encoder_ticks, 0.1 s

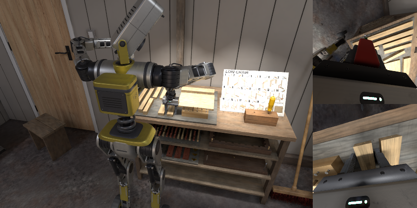R joints 78 34 -119 100 -109 58 -106, 379 -149 786, -1 0 -100, -1 100 0, 57. L joints 105 42 -104 99 -79 84 111, 458 183 1044, -1 -2 -100, 83 -55 0, 42. Torso joints 465. Base. Camera -802 -415 1620, 81 25 -53, 27 -96 -4
2930,2437,696,3190,808,2705,838,57,3245,2530,864,3169,1155,3006,3308,42,465,0,0,2048

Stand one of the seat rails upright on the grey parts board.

2930,2438,695,3193,802,2706,840,57,3246,2530,864,3169,1155,3007,3308,32,466,0,0,2048
